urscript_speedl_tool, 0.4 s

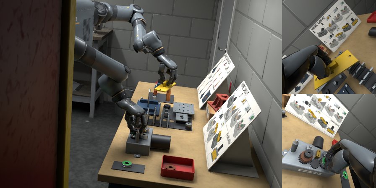R 36 599 1401, 10 99 -3, 91 -11 -39, 16, tips 17 31 123, 25 65 125, 6 64 124, -13 42 57. L 173 489 1763, 0 100 -1, -93 0 38, 7, tips 16 -33 123, 24 -57 125, 6 -57 124, -14 -43 56. Base. Camera 1534, 3 30 95, 100 -10 0

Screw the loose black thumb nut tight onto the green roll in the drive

speedl(in_tool([0.005, 0.001, 0.000, 0.00, -0.23, 2.11]), a=5) # right
rq_move(251) # right
set_thumb([0.000, 0.000, 0.000]) # right
set_index([0.000, 0.000, 0.000]) # right
set_middle([0.000, 0.000, 0.000]) # right
set_ring([0.000, 0.000, 0.000]) # right
speedl(in_tool([0.000, 0.000, 0.000, 0.00, 0.00, 0.00]), a=5) # left
rq_move(255) # left
set_thumb([0.000, 0.000, 0.000]) # left
set_index([0.000, 0.000, 0.000]) # left
set_middle([0.000, 0.000, 0.000]) # left
set_ring([0.000, 0.000, 0.000]) # left
set_base([0.000, 0.000, 0.000])
